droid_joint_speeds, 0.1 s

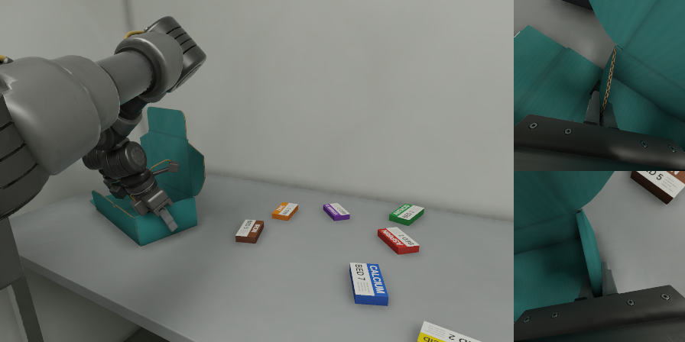R joints 106 -6 -125 102 -67 -11 40, 530 -62 28, 39 -17 -91, -41 -91 0, 10. L joints 97 17 -117 95 -57 -26 -15, 633 132 18, 52 -1 -85, -3 -100 0, 3. Torso joints 635. Base. Camera -77 -608 403, 86 42 -29, 43 -90 -4

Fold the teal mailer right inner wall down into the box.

[0.00, 0.00, 0.00, 0.00, 0.00, 0.00, 0.00, 0.91, 0.00, 0.00, 0.00, 0.00, 0.00, 0.00, 0.00, 0.95, 0.000, 0.000, 0.000, 0.00]
